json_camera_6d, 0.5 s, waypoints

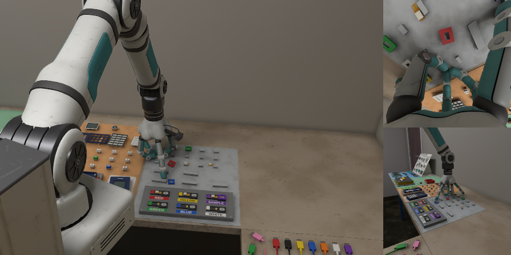R -111 94 1391, 1 85 52, -100 -2 5, 5, tips 0 -9 133, 108 -35 133, 7 10 133, -6 8 133, -108 -35 133. Base. Camera 822, 4 -85 -53
{"arm": {"position": [-0.111, 0.094, 1.391], "rotation": [-0.057, 0.524, -0.850, -0.998, -0.023, 0.052], "gripper": 0.005, "thumb": [0.000, -0.009, 0.133], "index": [0.108, -0.035, 0.133], "middle": [0.007, 0.010, 0.133], "ring": [-0.006, 0.008, 0.133], "little": [-0.108, -0.035, 0.133]}, "base": [0.000, 0.000, 0.000]}

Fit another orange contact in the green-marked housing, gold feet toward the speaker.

{"arm": {"position": [-0.111, 0.089, 1.388], "rotation": [-0.057, 0.525, -0.849, -0.998, -0.024, 0.052], "gripper": 0.001, "thumb": [0.000, -0.007, 0.131], "index": [0.106, -0.034, 0.135], "middle": [0.006, 0.008, 0.132], "ring": [-0.004, 0.007, 0.131], "little": [-0.109, -0.035, 0.132]}, "base": [0.000, 0.000, 0.000]}
